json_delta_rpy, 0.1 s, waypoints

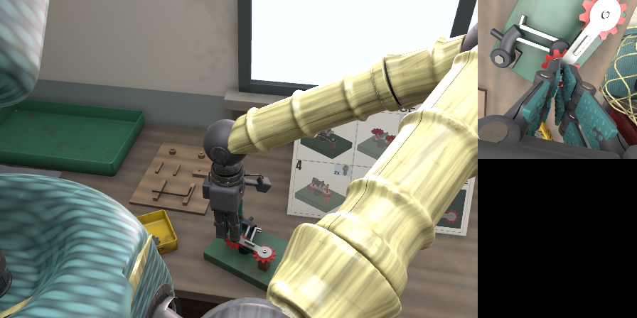R 570 -110 98, -1 0 -100, -100 9 1, 6. Camera -182 -251 897, 77 12 -62, 15 -99 -1

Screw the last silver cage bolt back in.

{"arm": {"position": {"x": 3.6, "y": -1.1, "z": 0.0}, "rotation": {"roll": -0.2, "pitch": -0.4, "yaw": -14.8}, "grip": 0.00}}
